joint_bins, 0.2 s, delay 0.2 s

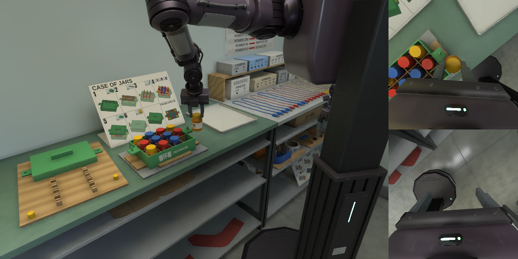R joints -32 -3 6 117 -8 -85 0, 285 -244 805, 0 0 -100, 0 -100 0, 110. L joints 68 114 -102 132 -39 -12 -97, 301 400 955, 34 -9 -94, -25 -97 0, 37. Torso joints 829. Base. Camera -658 542 1349, 89 -12 -43, -15 -99 -4

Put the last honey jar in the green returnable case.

128 128 128 128 128 128 128 255 125 139 129 123 130 139 117 2 128 128 128 128
